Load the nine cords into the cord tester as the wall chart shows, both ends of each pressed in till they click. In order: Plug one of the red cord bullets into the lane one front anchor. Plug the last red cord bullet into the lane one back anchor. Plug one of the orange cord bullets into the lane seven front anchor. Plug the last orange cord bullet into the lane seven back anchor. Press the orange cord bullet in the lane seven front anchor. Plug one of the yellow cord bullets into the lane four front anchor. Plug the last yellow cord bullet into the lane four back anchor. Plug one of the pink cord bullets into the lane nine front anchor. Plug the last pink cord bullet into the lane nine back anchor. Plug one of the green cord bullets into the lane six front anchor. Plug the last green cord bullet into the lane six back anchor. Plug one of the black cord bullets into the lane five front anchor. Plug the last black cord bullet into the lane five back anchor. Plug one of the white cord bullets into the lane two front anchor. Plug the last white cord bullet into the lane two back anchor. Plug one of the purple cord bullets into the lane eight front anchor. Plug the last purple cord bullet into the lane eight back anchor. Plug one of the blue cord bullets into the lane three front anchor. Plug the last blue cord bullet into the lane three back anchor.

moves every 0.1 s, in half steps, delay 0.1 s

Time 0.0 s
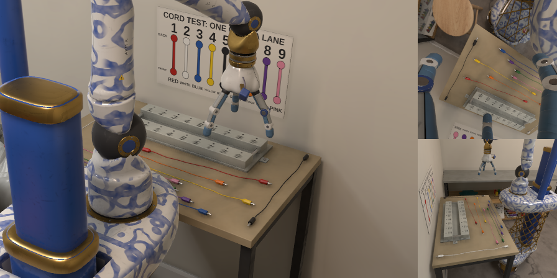C530 R523670571500600499412500547142t500418647i571541647m429541647e460574533

hold
B500503500
B500512500
B501523500
B501533500
B501540501
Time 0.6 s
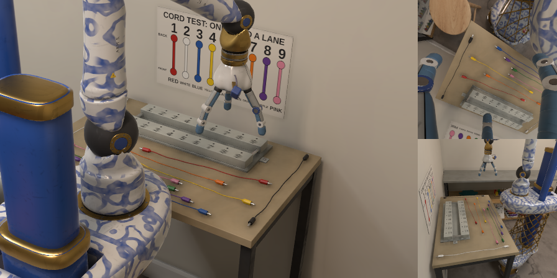C530 R517670575499600500412500547142t500418647i571541647m429541647e455574536

B501544501
B502544500
B502541500
B501535500
B500526500
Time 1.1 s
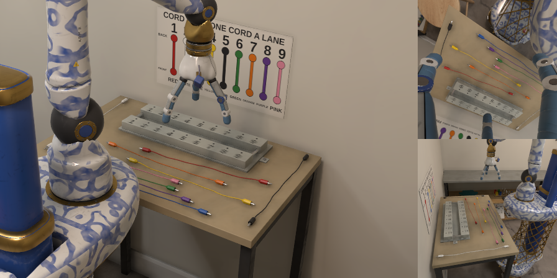C530 R498670586500600499412500547142t500418647i571541647m429541647e436574547

B500514500
hold
hold
hold
hold
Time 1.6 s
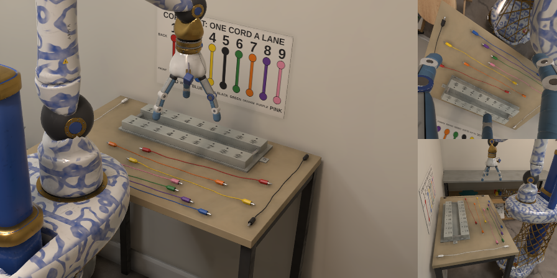C530 R493670588500600499412500547142t500418647i571541647m429541647e429574550

R510508504t500505500i495497500m505497500
R520516507500500498500t500511500i491495500m509495500
R526520511t500512500i490494500m510494500
R524520511498500498500t500510499i491495499m509495499
R526520511498498496500t500507500i491495500m509495500
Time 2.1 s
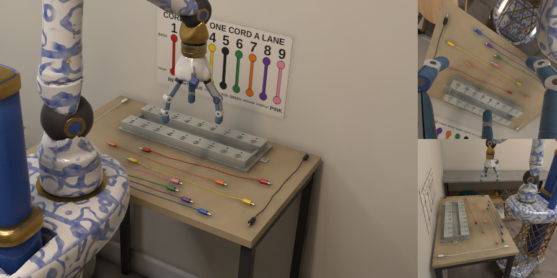C530 R497673590500600499412501547125t500430647i561535647m439535647e434574553

R524520511t500505500i490495500m510495500
R524520511t500505500i490494500m510494500
R526518511500500496500t500506500i490494500m510494500
R526518509498500496500t500507500i490494500m510494500
R524520509498498496500t500508500i490494500m510494500
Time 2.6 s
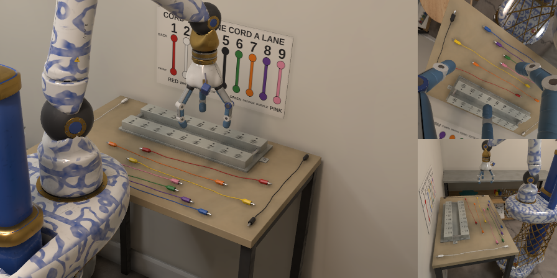C530 R505679593503600498411503546096t500439647i547527647m453527647e442575557

R524520511t500509500i490494500m510494500
R524520511500500496500t500509500i490494500m510494500
R524520511498500496500t500509500i489494500m511494500
R524520511498498494500t500509500i489494500m511494500
R524520509t500512500i489494500m511494500
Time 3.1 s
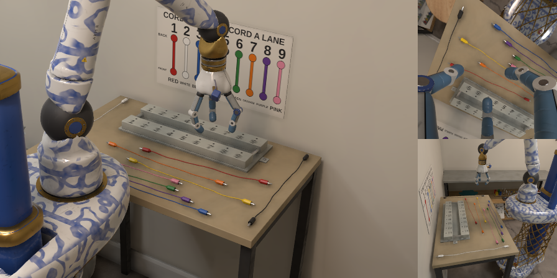C530 R511685596505600496411507545065t500453647i532518647m468518647e449577562

R524520509500500496500t500512500i489494500m511494500
R526518509498500496500t500512500i489493500m511493500
R526518511498498494500t500513500i495497500m505497500
R524520511t500512500i495497500m505497500
R524520511500500496500t500513500
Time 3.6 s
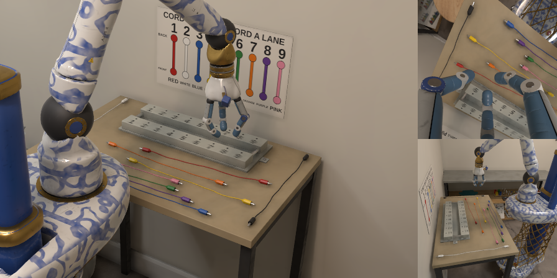C530 R518690599509599494411511544032t500471647i518511647m481511647e456580566

R524520511498500496500t500500499i496498499m504498499
R524520509498498494500t500502500i499499500m501499500
R524520511t500503500
R524520511498498496500
R524520511498498496500
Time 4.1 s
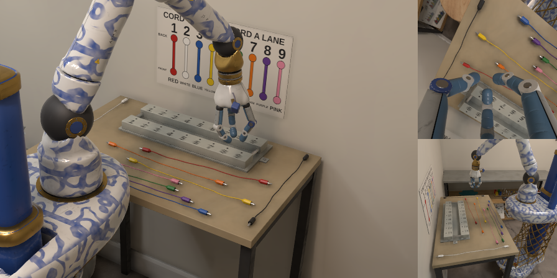C530 R525696602512599493411514542022t500480647i516509647m484509647e462583570

R524520511498500494500
R526520509
R524518509500498496500
R524520509500498496500
R524520511498498496500
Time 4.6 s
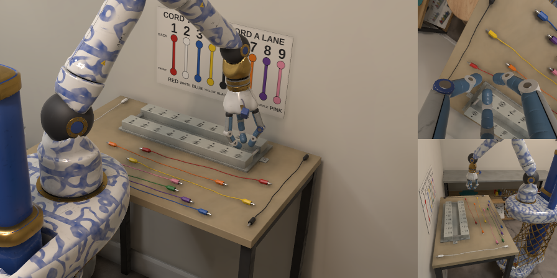C530 R532701604516598492411518541021t500482647i516509647m484509647e468588575

R526520511498500496500
R524520511500500496500
R524520509500498496500
R524520509498498496500
R522522509498500496500
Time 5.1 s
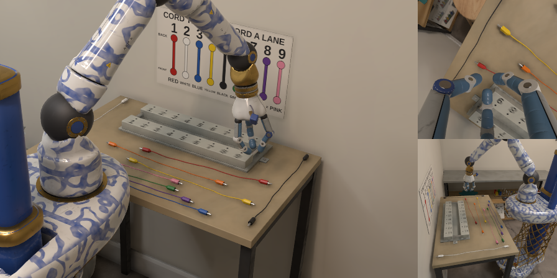C530 R539707607519598490411521540021t500482647i516509647m484509647e473592579

R520524509500500496500
R518526509500498496500
R514530506500498496500
R512530506500500496500
R510530504
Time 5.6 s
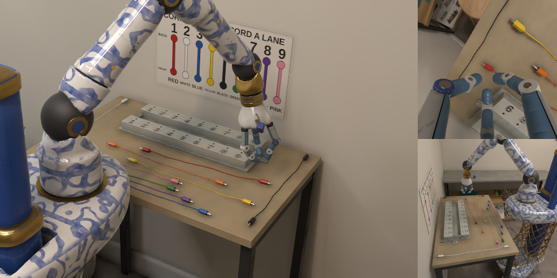C530 R544714609522597489411524539021t500482647i516509647m484509647e478598584

R506532504500500498500
R502534502
R500532500
R500526500
R500514498
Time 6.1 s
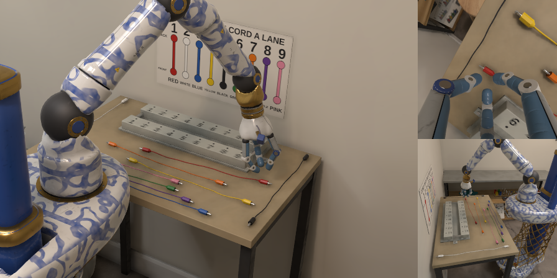C530 R545723610523597489411525539021t500482647i516509647m484509647e482603587

hold
hold
hold
R500516500498498498500
R502532500
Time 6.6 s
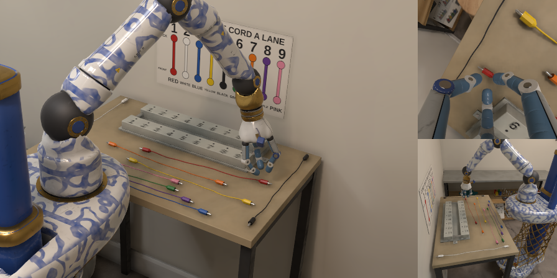C530 R545724610523597489412525539021t500482647i516509647m484509647e482604588

R500534500
R500526500
R500518498
R502512500
R504506498
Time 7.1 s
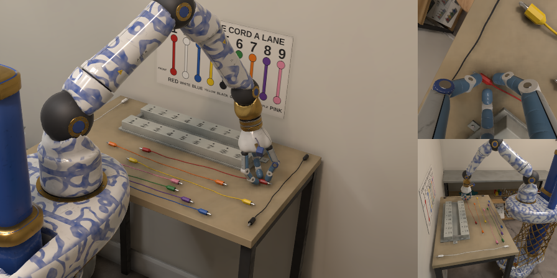C530 R545731610524596489411526538021t500482647i516509647m484509647e484608591

R504504498500500498500
R506508496494500486500
R504510496487500474500t500502500i496498499m504498499
R500512500485500469500t500501500i498499499m502499499
R504512498485500469500t500504499i494498498m506498498
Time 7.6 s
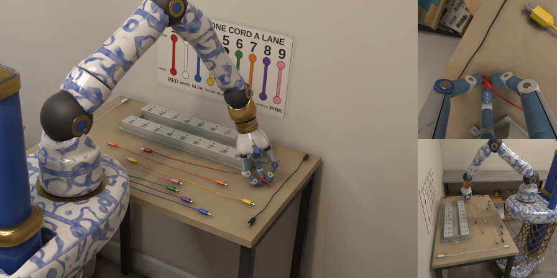C530 R547732609536592484415539536016t500483646i514507646m486507646e480610598

R506508498489500478500
R508506498i497500499m503500499
hold
R504504498
R502496498
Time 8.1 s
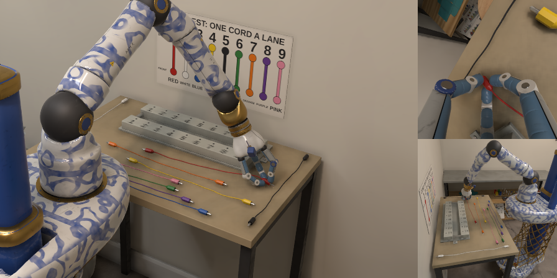C530 R548732608547586479421551534012t500484646i512506645m488506645e470614610

R502486498
R500476500
R498468500t500501499i497499499m503498499
R500462500
R500458500
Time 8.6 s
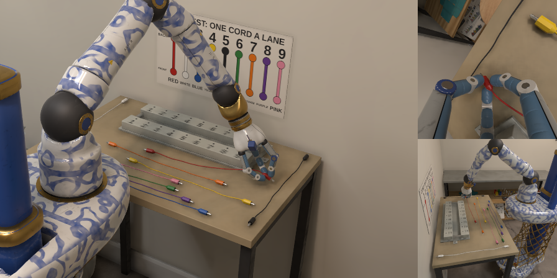C530 R548727608547586478421552533012t500486646i512506645m488506645e469611608

R500472500m503499499
hold
hold
hold
R498480500502502500500t500502499i495498498m506498497
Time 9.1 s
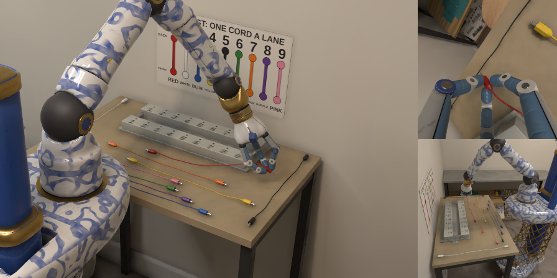C530 R548722608547586478421552533012t500486645i512506645m488506645e468607605

R492460500502508502500t500509496i487493493m514493492
R466454497502518506500t500514492i480489487m520489486
R436460498506528512500t500514492i480490486m520490486
R410476505511540516500i479490486m521490486
R396490514513550518500t500513493i478490485
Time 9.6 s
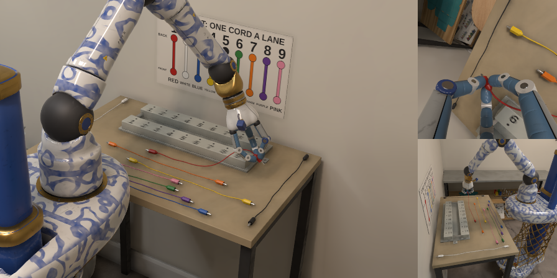C530 R538713608538589475425546548007t500488644i511504644m489504644e464600600

R395498534515556519500m522490485e474486499
R404500549519560519500
R414498559523564517500
R420498563525564515500
R424500567526564511500
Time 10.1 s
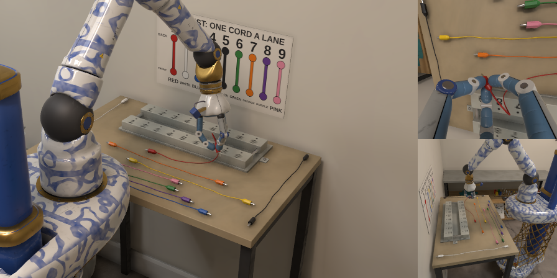C530 R512712619512597478458525587007t500489644i511504644m489504644e457595598

R428500569528564509500
R432498568528564505500i477491484m522491485
R432498568528564501500
R430498570530566497500
R428498571530566495500
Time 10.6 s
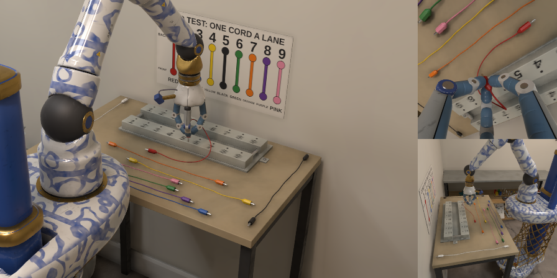C530 R493712638502600500514500599007t500489644i511505644m489504644e451592598

R428500571528564491500
R426500573526562489500
R425498575521560485500e393512530
R425498575519560483500e369530537
R425500577517556481500
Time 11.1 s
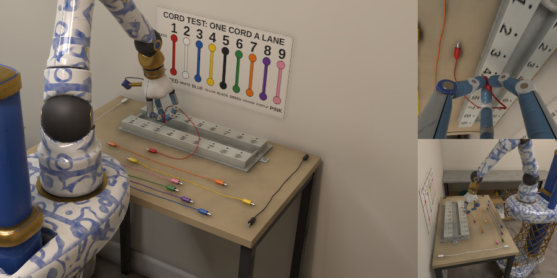C530 R474712658519597517565475572007t500489644i510505644m489504644e431592602

R427500575513550482500i477491484m523492485
R432500570511542484500
R438502564510534486500
R452512550506526488500
R463524535504518490500
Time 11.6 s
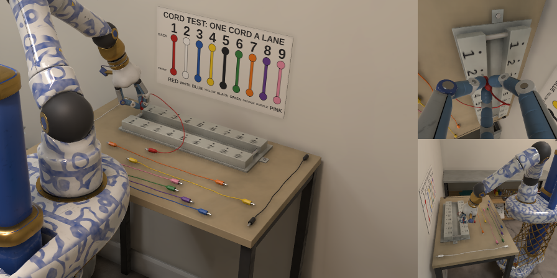C530 R457712677540591515582458538007t500489644i511505644m489505644e398608609

R481530521502510494500
R494526508502504498500
R500516500i476492484
hold
hold
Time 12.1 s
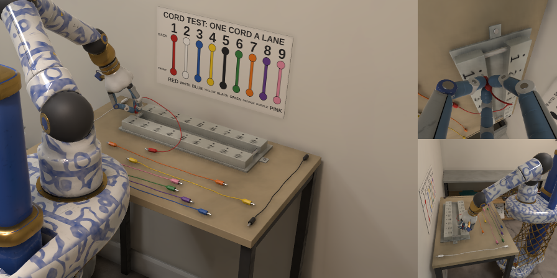C530 R453718680544589513583454532007t500489644i510505644m489505644e390618613

hold
hold
Rt500511494m524492485
hold
hold
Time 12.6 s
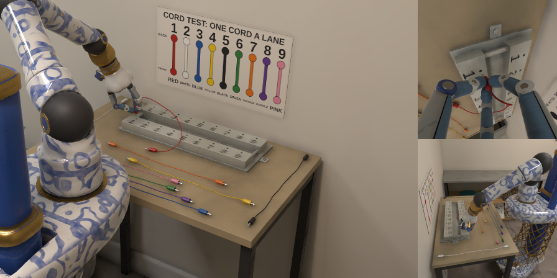C530 R453718680544589513583454532007t500489644i510505644m489505644e390618613

Ri475492483m524492484
hold
hold
Rm525492484
hold
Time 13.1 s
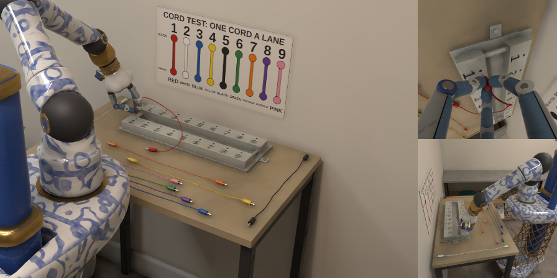C530 R453718680544589513583454532007t500489644i510505644m489505644e390618613

hold
Rm525492483
R500500500
R500504500502500502500
R502508502502500504500
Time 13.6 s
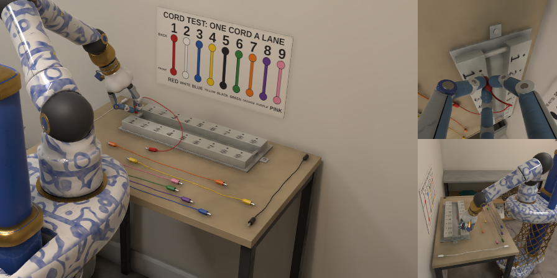C530 R453718681544589514583454532007t500489644i510505644m489505644e390618613

R502508500t500510494
R500508500t500510495
R500510500
R500510500
R500506500
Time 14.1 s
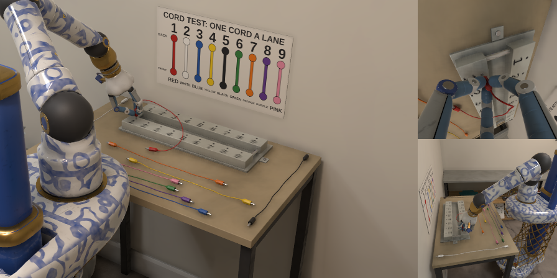C530 R453720681542589514584455531007t500489644i510505644m489505644e391619614

hold
hold
hold
hold
hold
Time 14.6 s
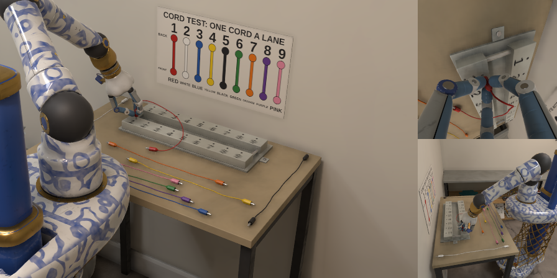C530 R453721681542589514584455531007t500489644i510505644m489505644e391619614

hold
hold
hold
hold
hold
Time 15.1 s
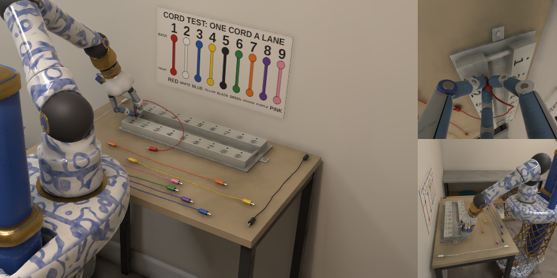C530 R453721681542589514584455531007t500489644i510505644m489505644e391619614

hold
Rt500509495i474492482
hold
R500510500
R500516500
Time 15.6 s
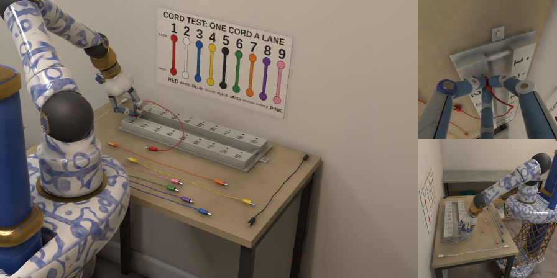C530 R453721681542589514584455531007t500489644i510506644m489505644e391619614

R500522500
R500522500t500508496i475492483m525492484
R500520500
Rt500507497
R502510500500500502500
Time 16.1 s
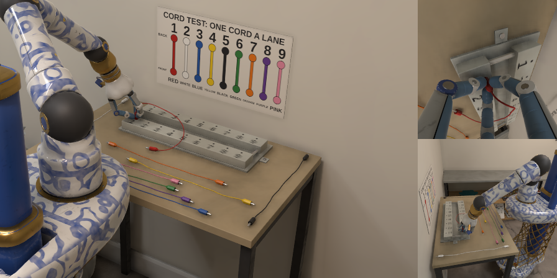C530 R453723681543589515584455531007t500490643i510507644m489506644e391621615

hold
hold
hold
hold
hold
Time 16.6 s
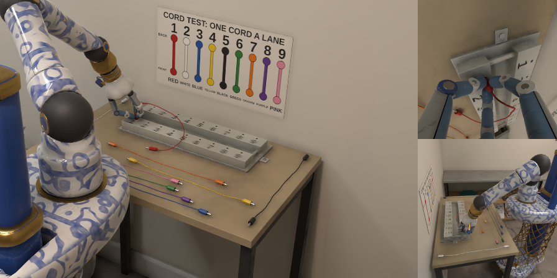C530 R453723680542589515584455531007t500490643i510507644m489506644e392620615

hold
Rt500506497m525492483
hold
hold
hold
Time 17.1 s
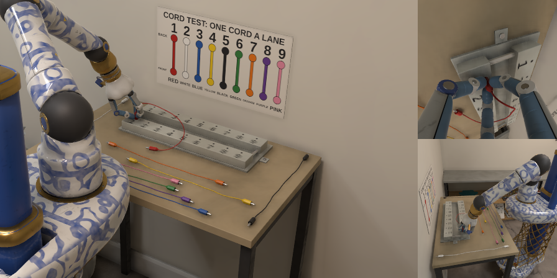C530 R453723680542589515584455531007t500490643i510507644m489506644e392620615

hold
hold
hold
Ri475491483
hold
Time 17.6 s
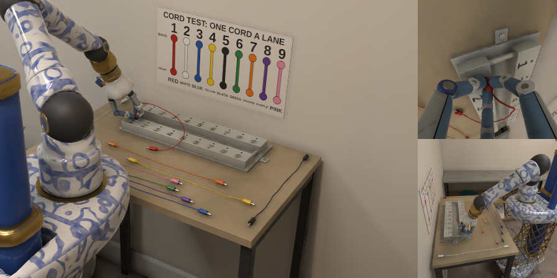C530 R453723680542590515584455531007t500490643i510507644m489506644e392620615

hold
Rm526492484
hold
hold
hold
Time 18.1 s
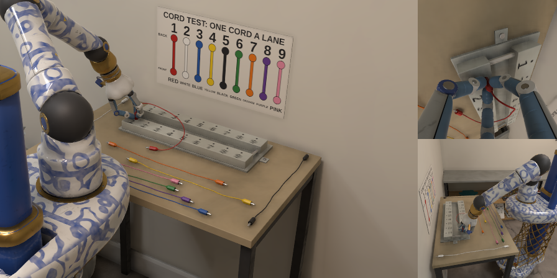C530 R453723680542590515584455531007t500490643i510507644m489506644e392620615

Ri474492482m526492483
Rt500505498
hold
hold
hold
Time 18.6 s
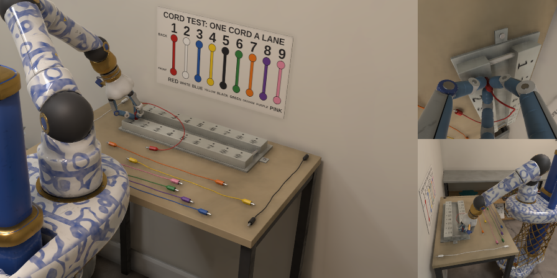C530 R453723680542590515584455531007t500490644i510507644m489507644e392620615

hold
hold
hold
hold
Ri474491482
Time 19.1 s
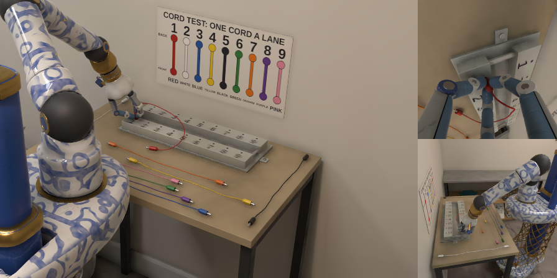C530 R453723680542590515584455531007t500490644i510507644m489506644e392620615

hold
hold
hold
hold
hold
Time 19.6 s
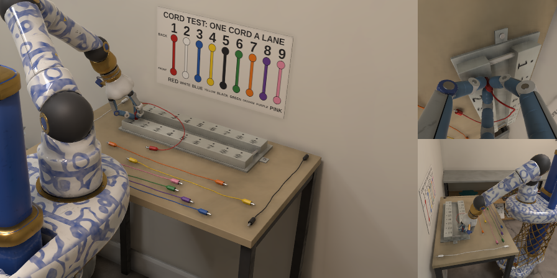C530 R453723680542590515584455531007t500490644i510507644m489506644e392620615

Rt500504498
hold
hold
hold
hold
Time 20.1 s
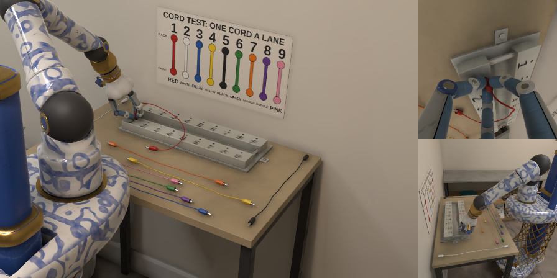C530 R453723680542590515584455531007t500490644i510507644m489506644e392620615

hold
hold
Rm527493483
hold
hold
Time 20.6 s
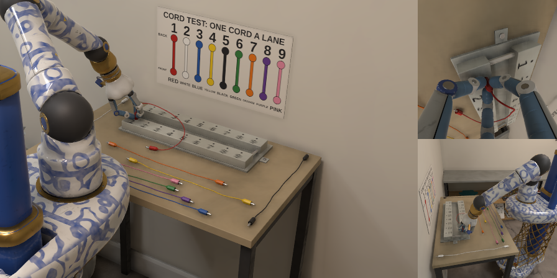C530 R453723680542590515584455531007t500490644i510507644m489507644e392620615

hold
R502504502t500502499i485494491m515495492
R500498502t500501500i498499500m502499500
Rt500499500i500501500m500501500
R500500500t500499500i501501500m500501500
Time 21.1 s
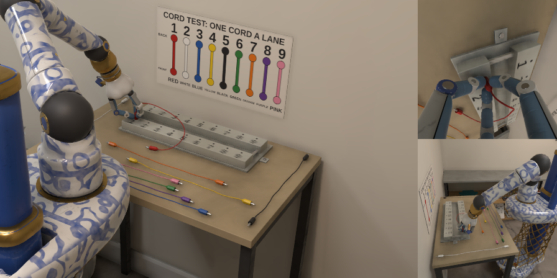C530 R453723681542590514584456531009t500488644i511506644m488506645e392620615

Rt500498499i501501499m499502499
Rt500497500i502502500
Rt500493501i506504501m495504501
Rt500492502i507504502m493505502
Rt500493502m494503502
